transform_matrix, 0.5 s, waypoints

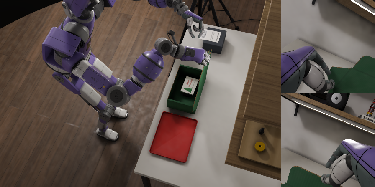R 648 -1 338, 37 26 -89, 92 0 39, 10, tips 15 29 124, 15 64 126, 6 44 74, -10 40 66. L 561 208 235, 29 -81 -50, -94 -34 0, 5, tips 15 -32 123, 16 -61 124, 6 -44 74, -10 -41 65. Base. Camera 786 -908 1654, -24 44 -87, 94 34 -9
right matrix: -0.100 0.923 0.373 0.648 0.965 -0.002 0.263 -0.001 0.243 0.386 -0.890 0.338; gripper: 0.010; thumb: 0.015 0.029 0.124; index: 0.015 0.064 0.126; middle: 0.006 0.044 0.074; ring: -0.010 0.040 0.066
left matrix: 0.165 -0.942 0.293 0.561 -0.474 -0.337 -0.814 0.208 0.865 -0.005 -0.502 0.235; gripper: 0.005; thumb: 0.015 -0.032 0.123; index: 0.016 -0.061 0.124; middle: 0.006 -0.044 0.074; ring: -0.010 -0.041 0.065
base: 0.000 0.000 0.000

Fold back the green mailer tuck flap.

right matrix: -0.100 0.922 0.374 0.648 0.964 -0.003 0.265 -0.001 0.245 0.387 -0.889 0.329; gripper: 0.002; thumb: 0.015 0.034 0.124; index: 0.016 0.058 0.126; ring: -0.011 0.040 0.066
left matrix: 0.166 -0.942 0.293 0.561 -0.474 -0.337 -0.814 0.208 0.865 -0.004 -0.502 0.235; gripper: 0.010; thumb: 0.015 -0.029 0.124; index: 0.015 -0.065 0.125; ring: -0.010 -0.041 0.067
